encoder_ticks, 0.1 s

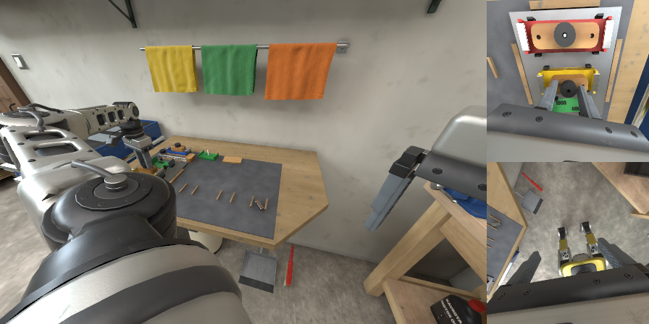R joints 120 10 -78 104 -57 98 -81, 278 29 281, 0 0 -100, 0 -100 0, 110. L joints 78 117 -91 59 100 -83 148, 72 750 74, 0 0 -100, -43 90 0, 38. Torso joints 416. Base. Head 56 32. Camera 90 74 430, 47 70 -54, 83 -56 0
3410,2161,1155,3226,1396,3161,1126,110,2939,3377,1017,2725,3187,1102,3730,38,416,0,0,2048,2685,2417

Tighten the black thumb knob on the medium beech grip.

3410,2161,1155,3226,1396,3161,1126,110,2939,3376,1017,2724,3187,1102,3731,28,416,0,0,2048,2685,2417
